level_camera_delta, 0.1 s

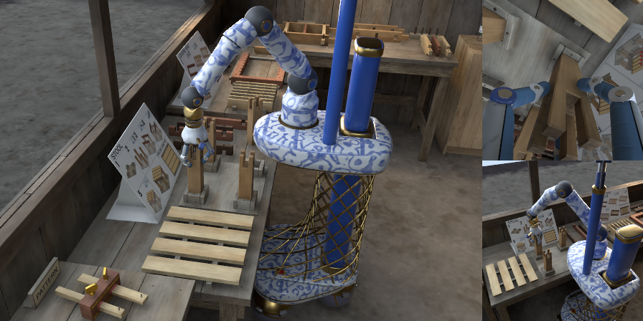R -138 896 1451, 1 100 8, -99 0 17, 46, tips 0 -27 144, 29 15 146, -29 15 146. Base. Camera 1816, 1 53 85, 100 -3 0

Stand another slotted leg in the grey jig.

R500510500500500500485t500509497i476494490m524493491 B500500500
